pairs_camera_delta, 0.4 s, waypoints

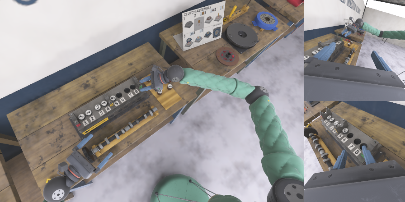R -56 -90 907, -85 25 46, -6 -92 39, 47. L -223 192 671, 62 -66 42, 78 59 -22, 110. Base. Camera 983, 8 -40 -91

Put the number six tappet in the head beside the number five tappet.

R: position x=+100 y=-8 z=+64 rotation rx=-1.6 ry=+7.5 rz=+17.6 | L: position x=+1 y=+0 z=+0 | base forward=+0 left=+0 turn_left=+0.0
